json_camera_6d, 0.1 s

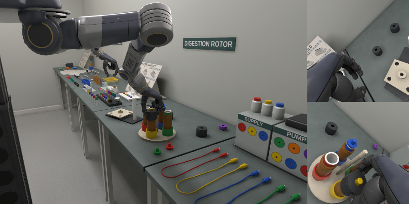R -8 50 978, 1 96 29, 85 -16 51, 44, tips 13 17 124, 24 77 125, 6 76 125, -10 40 65, -21 39 58. L -265 -173 1319, 1 96 29, -93 11 -34, 23, tips 15 -28 124, 24 -66 125, 6 -66 125, -10 -40 66, -22 -39 60. Base. Camera 1245, -1 -96 -29
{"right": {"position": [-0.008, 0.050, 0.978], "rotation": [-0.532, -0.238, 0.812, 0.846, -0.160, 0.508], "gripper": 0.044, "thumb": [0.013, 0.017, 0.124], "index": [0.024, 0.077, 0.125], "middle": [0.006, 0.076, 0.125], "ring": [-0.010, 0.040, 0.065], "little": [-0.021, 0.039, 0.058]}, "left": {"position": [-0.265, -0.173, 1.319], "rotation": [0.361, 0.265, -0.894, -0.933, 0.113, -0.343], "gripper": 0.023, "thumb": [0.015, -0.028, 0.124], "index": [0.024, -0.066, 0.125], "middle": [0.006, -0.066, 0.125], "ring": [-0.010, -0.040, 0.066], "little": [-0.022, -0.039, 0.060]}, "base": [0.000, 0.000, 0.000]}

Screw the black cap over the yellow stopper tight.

{"right": {"position": [-0.008, 0.053, 0.978], "rotation": [-0.116, -0.283, 0.952, 0.993, -0.040, 0.109], "gripper": 0.028, "thumb": [0.019, 0.053, 0.114], "index": [0.022, 0.059, 0.122], "middle": [0.005, 0.060, 0.120], "ring": [-0.010, 0.040, 0.062], "little": [-0.020, 0.039, 0.055]}, "left": {"position": [-0.265, -0.172, 1.319], "rotation": [0.361, 0.265, -0.894, -0.932, 0.113, -0.343], "gripper": 0.023, "thumb": [0.015, -0.028, 0.124], "index": [0.024, -0.065, 0.125], "middle": [0.006, -0.066, 0.125], "ring": [-0.010, -0.040, 0.066], "little": [-0.021, -0.039, 0.060]}, "base": [0.000, 0.000, 0.000]}
